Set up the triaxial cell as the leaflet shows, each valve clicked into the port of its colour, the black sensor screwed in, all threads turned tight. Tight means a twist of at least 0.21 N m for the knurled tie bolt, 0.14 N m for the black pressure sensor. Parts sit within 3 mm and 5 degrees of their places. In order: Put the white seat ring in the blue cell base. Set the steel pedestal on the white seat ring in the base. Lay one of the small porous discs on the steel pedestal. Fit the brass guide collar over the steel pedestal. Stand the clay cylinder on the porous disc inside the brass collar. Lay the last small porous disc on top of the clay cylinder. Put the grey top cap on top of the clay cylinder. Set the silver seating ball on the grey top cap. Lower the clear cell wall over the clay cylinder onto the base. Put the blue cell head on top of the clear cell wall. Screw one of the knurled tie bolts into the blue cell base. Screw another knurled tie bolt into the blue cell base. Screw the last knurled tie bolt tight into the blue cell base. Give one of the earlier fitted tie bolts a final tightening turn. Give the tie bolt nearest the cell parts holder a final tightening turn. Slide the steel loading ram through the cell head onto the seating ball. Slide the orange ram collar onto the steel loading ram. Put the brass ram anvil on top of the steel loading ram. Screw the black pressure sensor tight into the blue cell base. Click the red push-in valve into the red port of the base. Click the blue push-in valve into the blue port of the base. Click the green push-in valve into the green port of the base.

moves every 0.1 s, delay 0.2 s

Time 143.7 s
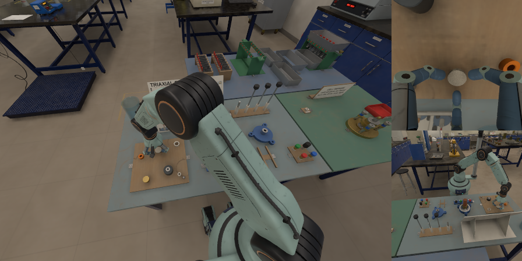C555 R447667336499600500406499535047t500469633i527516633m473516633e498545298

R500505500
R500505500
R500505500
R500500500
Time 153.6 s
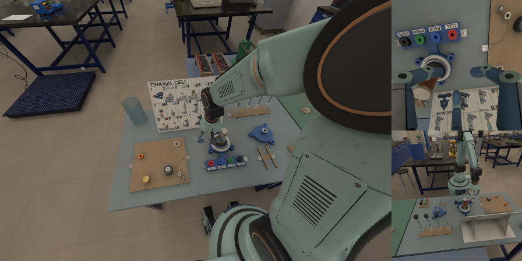C555 R511636332499600501414499552056t500464638i531518638m469518638e539512278

R455521475499510501500
R455522475500510501500
R455522475500509500500
R456522475500509500500
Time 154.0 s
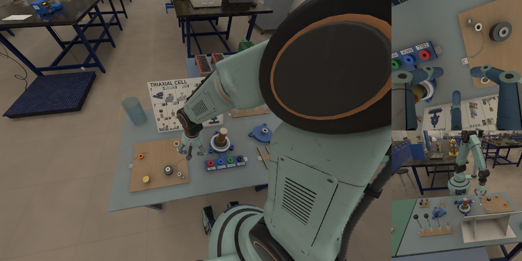C555 R492645321499600500423499563056t500464638i531518638m469518638e528516281

R458522476500509501500
R460522478500509501500
R469519483499507501500
R480514489499504501500
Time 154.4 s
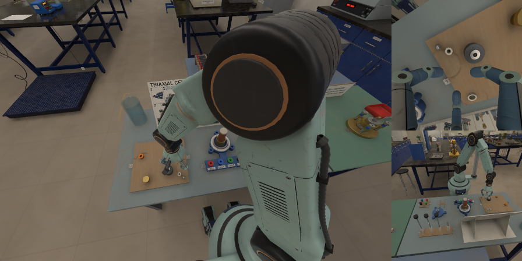C555 R473655310500600501432499573056t500464638i531518638m469518638e514522283

R491508495
R497503499
R500500500500500501500
R500500500
